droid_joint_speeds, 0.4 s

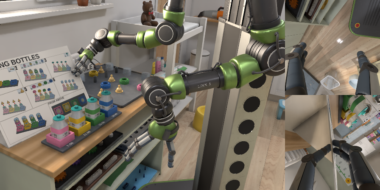R joints 37 -2 86 47 -58 -150, 511 -301 155, 45 80 -41, -61 60 51, 0, tips 0 -8 145, 12 7 146, -12 7 146. L joints 0 -29 107 0 -100 0, 258 219 48, 30 0 -95, -95 0 -30, 126, tips 0 75 145, 12 -74 147, -12 -74 147. Torso joints 713. Base. Camera 429 911 592, -18 -89 -41, -98 17 5

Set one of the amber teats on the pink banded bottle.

[0.03, 0.00, 0.00, 0.01, -0.02, -0.02, 1.00, 0.000, -0.033, 0.013, 0.000, 0.029, 0.011, 0.000, 0.029, 0.011, 0.00, 0.00, 0.00, 0.00, 0.00, 0.00, 0.00, 0.000, 0.000, 0.000, 0.000, 0.000, 0.000, 0.000, 0.000, 0.000, 0.000, 0.000, 0.000, 0.000]
